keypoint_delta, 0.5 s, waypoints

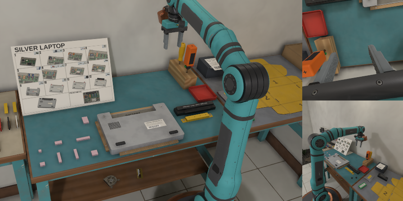R 176 718 1344, 4 99 -9, -89 -1 -46, 62. Camera 994, 7 62 79, 99 -11 0

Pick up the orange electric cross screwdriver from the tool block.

R618521593493501518488502528
